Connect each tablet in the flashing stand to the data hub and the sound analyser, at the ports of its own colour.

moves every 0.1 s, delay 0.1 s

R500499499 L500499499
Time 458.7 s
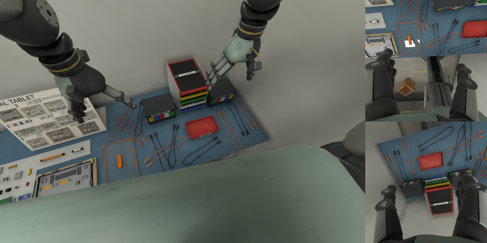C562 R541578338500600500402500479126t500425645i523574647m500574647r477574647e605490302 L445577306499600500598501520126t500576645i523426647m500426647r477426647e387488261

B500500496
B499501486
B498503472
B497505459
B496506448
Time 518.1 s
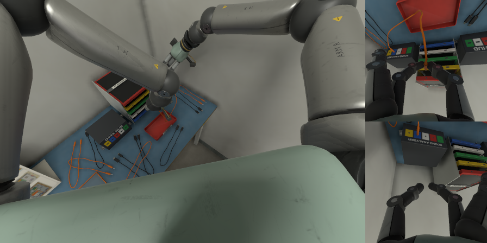C562 R480611404440577521465499406009t500486645i523603629m500512647r477602629e575531336 L465631349468584543420500441003t500511645i523414642m500490647r477414642e440514309

R482449504502490505500 L495502518501489500500e501518506
R482453504502491504500 L495508517501490500500
R485459503502492504500 L495517514501492501500
R489469502502494503500 L495524511501494501500
R493479501501496502500 L495528509501495500500e502530506
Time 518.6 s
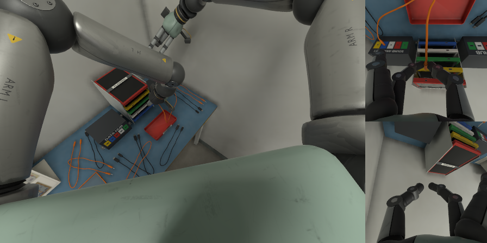C562 R471585407431571513482500402009t500486645i523603629m500512647r477602629e569521334 L463636359460584537432500427003t500511645i523414642m500490647r477414642e443523312

R495487499 L495531505e498535506
R497494499500499501500 L494531502500499500500e498531504
R498497499 L495531501e500530503
Re495504502 L496532501e496535502
Re496504502 L495532501e494537501
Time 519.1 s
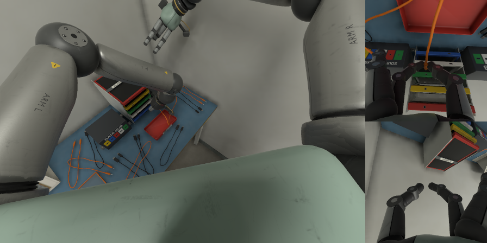C562 R469580407429570510485500401009t500486645i523603629m500512647r477602629e567519334 L460653362459584535435500424003t500511645i523414642m500490647r477414642e443539314

L494532500e495535499
L495530500e497534498
L495528500e495534496
L496521500e496528496
L497515499e497521496
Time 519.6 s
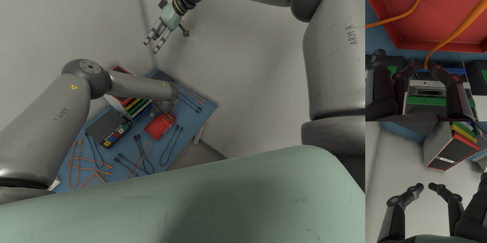C562 R469580407429570511485500401009t500486645i523603629m500512647r477602629e567520334 L458670363459584535435500424003t500511645i523414642m500490647r477414642e440558313

L499507499501500500500
hold
hold
hold
hold
hold
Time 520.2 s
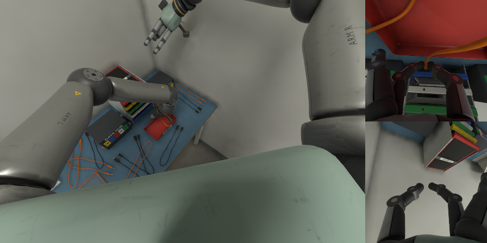C562 R469581407429570511485500401009t500486645i523603629m500512647r477602629e567520334 L458673363459584536435500424003t500511645i523414642m500490647r477414642e439563312

L498498500501500501500
L497497502503500503500
L497497503503499504500
L496497503503499504500
L495497503
L493499503501500501500
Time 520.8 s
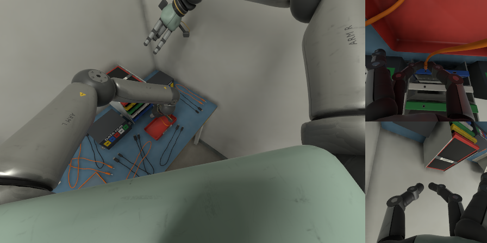C562 R469580407429570511485500401009t500486645i523603629m500512647r477602629e567520334 L456672365454580539435500424003t500511645i523414642m500490647r477414642e442564312

L492500504
L492501504
L494501503e493507498
L495501502e493508498
L495500501e496505499
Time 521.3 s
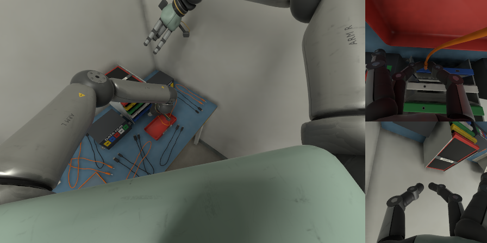C562 R469580407429570511485500401009t500486645i523603629m500512647r477602629e567520334 L453673367454579539435500424003t500511645i523414642m500490647r477414642e440565312

L496499502
L496498501
R499499498
hold
hold
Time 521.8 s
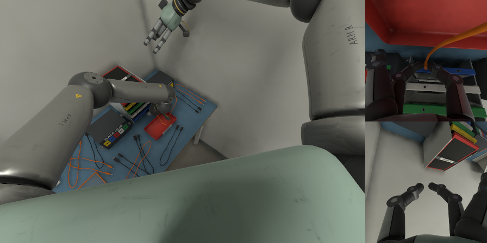C562 R469580408429570511485500401009t500486645i523603629m500512647r477602629e567520334 L452672368454579539435500424003t500510645i523414642m500490647r477414642e438566312

L496499501
L494498502
L493498502
L493498502
hold
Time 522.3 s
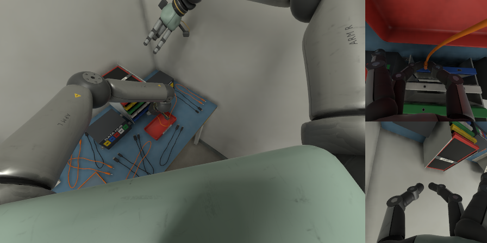C562 R469580408429570511485500401009t500486645i523603629m500512647r477602629e566520334 L451672369454580539435500424003t500510645i523414642m500490647r477414642e437565312

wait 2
L496499500t500484492i500499499m500526486r500499499
L497499500t500488494m500520490
L498499500t500496498i500499500m500507497r500499500
Lt500501500m500499500
Li500501501r500501501
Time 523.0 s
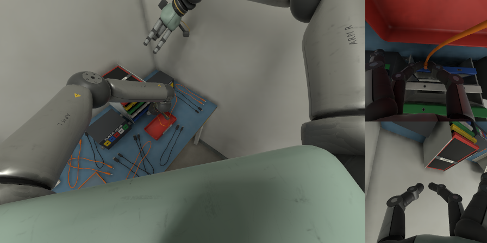C562 R469580407429570511485500401009t500486645i523603629m500512647r477602629e567520334 L451672369454579539435500424004t500511645i523413641m500489647r477413641e437565312

Lt500501500r500501501
Lt500501500m500500499
Lt500503500m500498500
Lt500504500m500497500
Lm500497500
Lt500502500i500495496m500499500r500495496
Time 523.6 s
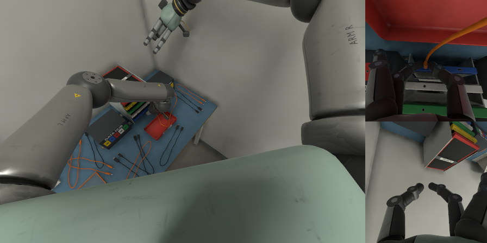C562 R469580407429570511485500401009t500486645i523603629m500512647r477602629e567520334 L450672369453579539435500424010t500514645i523414642m500486647r477414642e438565312

Li500488492
L501496498i500490493r500489492
L502493497t500498500i500486489m500503500r500485488
L505492494500500499500t500495500m500506500
L509493491499500499500r500491492
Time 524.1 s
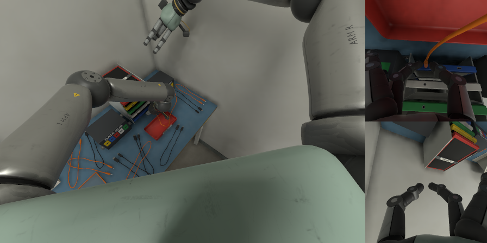C562 R469580407429570511485500401009t500486645i523603629m500512647r477602629e567520334 L451671369453579539435500424012t500516645i523404635m500485647r477407637e437564312

L511495489499500499500t500495500m500506499
L511498488499500498500t500495500m500506499
L509502490499500498500t500495500m500505500
L505506494499500499500t500499500m500502500
L501508498t500495498i500502502m500508497r500496497
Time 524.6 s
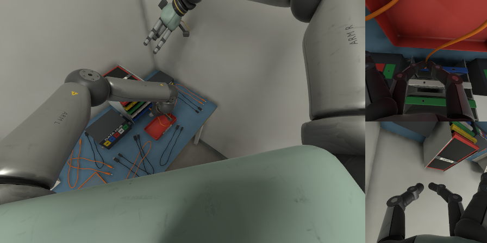C562 R469580407429570511485500401009t500486645i523603629m500512647r477602629e567520334 L456670364456581538435500424000t500509645i523397629m500493647r477402633e438564312

L498508499t500488495i500505505m500518491r500499499
L496505501t500483491i500506505m500525485r500503502
L495502502i500506505r500507505
L492500503i500506505m500524486r500506505
L489500505t500484492i500506505r500507505
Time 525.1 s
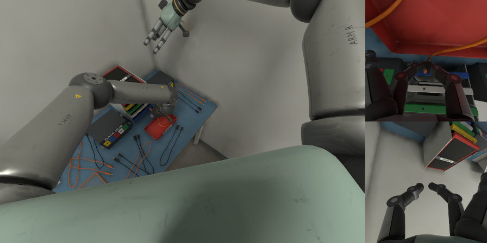C562 R469580407429570511485500401009t500486645i523603629m500512647r477602629e567520334 L456673364456582538435500424000t500507644i523403634m500495646r477404635e438566312

L488499506500500500500i500507505r500507504
L487498507r500506504
L485497508r500506504
L482497510i500503502r500507504
L482497509i500503502r500504502
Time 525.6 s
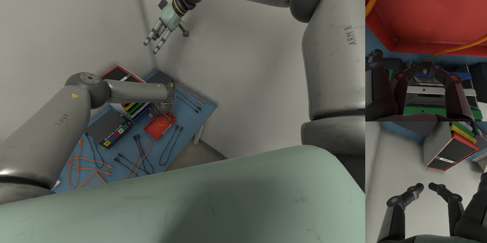C562 R469580408429570511485500401009t500486645i523603629m500512647r477602629e566520335 L454673366458583537434500425000t500507644i523411640m500495646r477413641e435566312

L483498508i500503502
L486500507r500502501e500498500
L487500506e502500500
L494499502r500503501e505501500
L500498498
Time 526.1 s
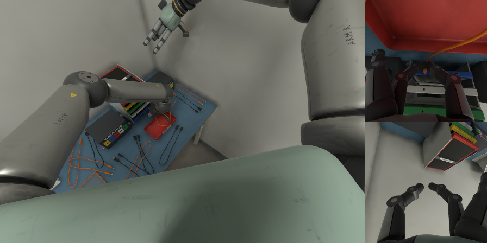C562 R469580408429570511485500401009t500486645i523603629m500512647r477602629e565520335 L453673367458583537434500425000t500507644i523414642m500496646r477418644e435565312

L501498498
Lr500502501
hold
hold
L499499499i500499499
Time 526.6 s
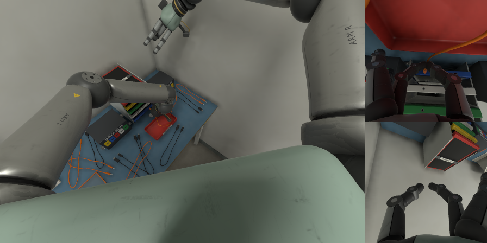C562 R469580407429570511485500401009t500486645i523603629m500512647r477602629e567520334 L455673365457582537435500424000t500507644i523414642m500495646r477421645e438565312

L500499499t500490495i500495497m500517491r500494497
L501497498t500499498i500492494m500503497r500486492
L501495497t500506500i500490493m500494500r500477485
L503489496t500507501i500488490m500492501
L504482496500500499500t500508501i500488490m500492501r500488491
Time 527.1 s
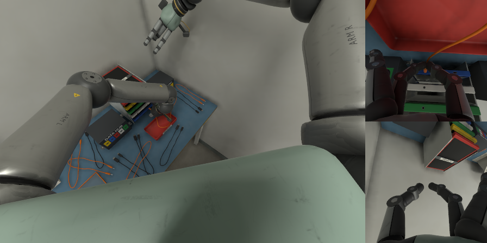C562 R469580407429570511485500401009t500486645i523603629m500512647r477602629e567520334 L455672365456582537435500424000t500508644i523408638m500494645r477410639e438565312

L506474495499500499500t500504501i500492493m500496501
L508467495499500499500i500496496r500498498e499477504
L509463494499500499500i500497497e503467505
L509460493499500499500i500496496r500499499e506462504
L507457492499500499500i500498498e508454502
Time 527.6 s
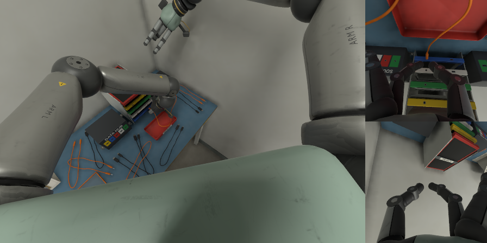C562 R469580407429570511485500401009t500486645i523603629m500512647r477602629e567520334 L459657363458583537435501424010t500515645i523401632m500487647r477398630e436553314

L505453491i500498498e507449499
L503450489e505447495
L502448488e505446491
L502446489i500497498e505447488
L502449489499500500500e505449484
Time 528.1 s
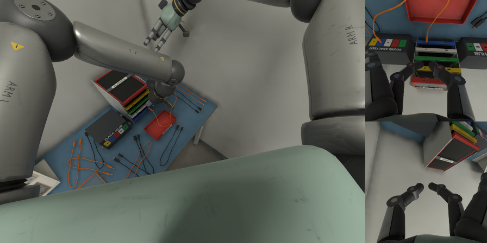C562 R469580407429570511485500401009t500486645i523603629m500512647r477602629e567520334 L462632358459584536435501424010t500515645i523402633m500487647r477397629e439525312

L501457490i500496496e502461485
L500465492i500497497e502470487
L500475494e503477489
L500483496e504484492
L500491497e503493496
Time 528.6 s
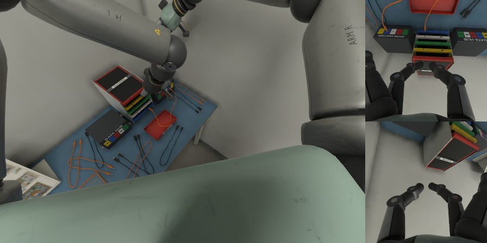C562 R469580408429570511485500401009t500486645i523603629m500512647r477602629e567520335 L462610354459584536435500424010t500515645i523398630m500487647r477397629e441504304

hold
hold
hold
Lt500502501m500497501
Lt500517505m500483504
Lt500536506m500461505
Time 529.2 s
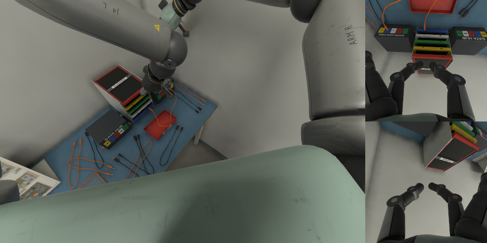C562 R469580407429570511485500401009t500486645i523603629m500512647r477602629e567520334 L463608353459584535435500424012t500515646i523398629m500486647r477397629e442501303

Lt500552501m500447500
Lt500548496m500454496
Lm500472494
Lt500518495
Lt500508497
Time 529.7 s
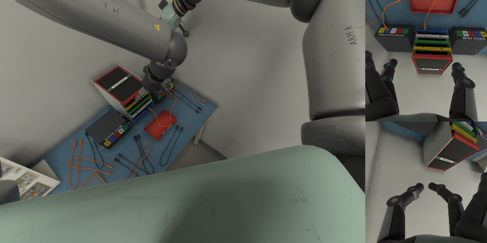C562 R469580407429570511485500401009t500486645i523603629m500512647r477602629e567520334 L463608353459584535435500424124t500570647i523398629m500429648r477397629e442501303

hold
R503499495500500499500t500496500m500504500 L498501496499501500500t500499499m500503500
R508500491499502498500t500493500m500507500 L497503492497504499500t500495499m500506500
R515501485498505497500t500490500m500510500 L496507486494508498500t500491499m500509500
R521502478498506495500t500490500m500510500e522488492 L494510480491511498500t500490499m500510499
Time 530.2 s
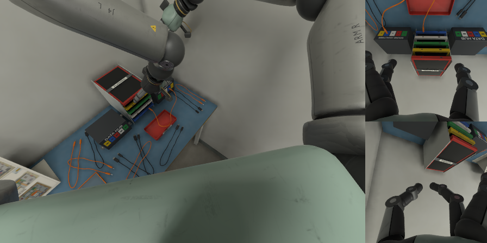C562 R472581405431571511483499401016t500482645i523603629m500516647r477602629e569519334 L462610351461585534432498427122t500571646i523398629m500431647r477397629e440501302

R529502473497508493500 L491514474488515498500t500491499m500511499
R534503468496510493500 L490517470486518496500t500492500m500511500
R538504465495511492500 L489520467485520495500t500493500m500510500
R538505464495511491500 L489520467486521494500t500494500m500511500e465505494
R539505464496512491500 L488520467487522494500t500493500m500511499e464507493
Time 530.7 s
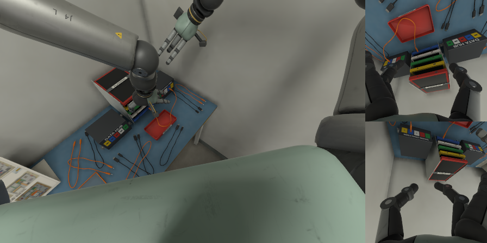C562 R490583390443580518465496406033t500474645i523603629m500525647r477602629e587512327 L458619336476595522412489455094t500559645i523398629m500447647r477397629e424502301

R539505464496513492500 L488520466488522493500t500493500m500512494e460514493
R539505464496512492500 L489523466489522492500t500492499m500512489e453529494
R538505464497512492500 L489526467490522491500t500491500m500511486e447541492
R535504467497512492500 L489530469491520492500t500491497m500510489e454546492
R528503474498510494500 L491534475493516493500t500491494m500510494e466545493
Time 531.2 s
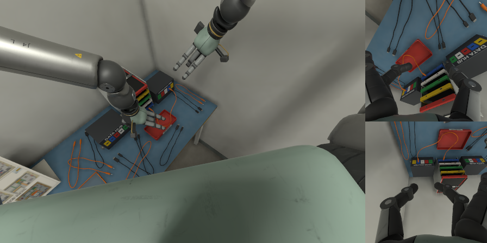C562 R513586372461589525444498417033t500474645i523603629m500525647r477602629e603508317 L453633318497600507400497497065t500549645i523398629m500466634r477397629e400514297

R520502481498507495500 L495537482495512495500t500491491m500510498e477544497
R514502487499504497500 L498537488497508497500t500491488m500510500e487544500
R508501492499502498500 L500538493498505498500t500490489m500511500
R504500496499501499500 L501538495t500490492m500505500e499538503
R501499498e498498501 L501537497500501500500t500492496m500506500e500538502
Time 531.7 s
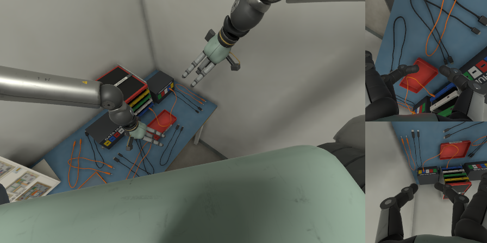C562 R522588364469591526436500423033t500474645i523603629m500525647r477602629e609507312 L452653311505600499401505514035t500533631i523398629m500481631r477397629e389537295

Re497498500 L502538498t500493499m500504500
R500499498 L502536498t500494500
L502533498t500493500
L502527499t500491500
L501519499t500495500
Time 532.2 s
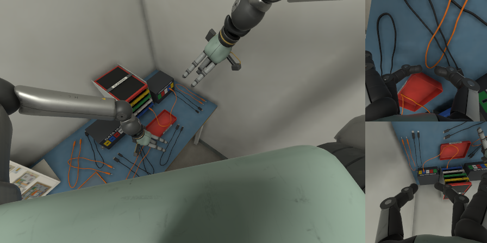C562 R522587364469592526436500424033t500474645i523603629m500525647r477602629e609506311 L453673310505600498401505515021t500524629i523398629m500485631r477397629e392554297

L501511499t500496500e500512498
Lt500496500
L499500498t500499499m500503498
Lt500496498i500503503m500508496r500504504
Lt500498500i500499500m500500499r500500501
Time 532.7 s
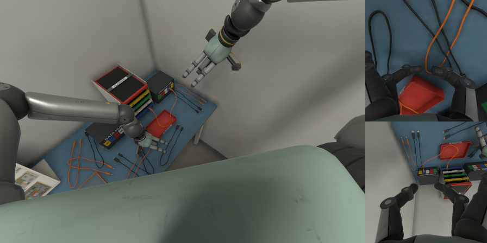C562 R522587364469592526436500424033t500474645i523603629m500525647r477602629e609506311 L453677310505600499401505515014t500518629i523398629m500487630r477397629e392560296

Lt500497499i500501501m500503499r500501501
Lt500499501i500499499m500496502r500499499
L501499500
Li500497497r500497498
hold
